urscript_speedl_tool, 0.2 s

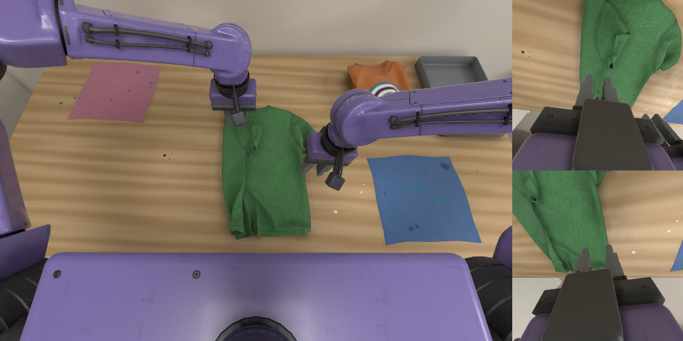R 136 537 244, -16 99 0, 99 16 -1, 30. L -48 506 359, 0 100 1, 100 0 -1, 22. Base. Head 0 66. Camera 653, 0 91 41, 100 0 0

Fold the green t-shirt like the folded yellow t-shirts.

speedl(in_tool([0.127, 0.044, -0.005, -0.19, 0.00, 0.00]), a=5) # right
rq_move(173) # right
speedl(in_tool([-0.079, -0.046, -0.020, -0.02, 0.04, 0.00]), a=5) # left
rq_move(196) # left
set_base([0.000, 0.000, 0.00])
set_head([0.00, 0.00])
